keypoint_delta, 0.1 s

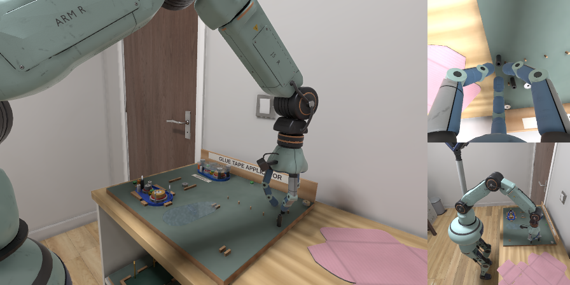R 185 272 528, -1 100 0, -10 0 99, 16, tips 0 -16 146, 14 8 146, -13 8 146. Base. Camera 357, 1 23 97, 100 -4 0

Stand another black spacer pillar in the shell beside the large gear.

R499507499502501497502500506t500500500i500500500m500500500 B500500500
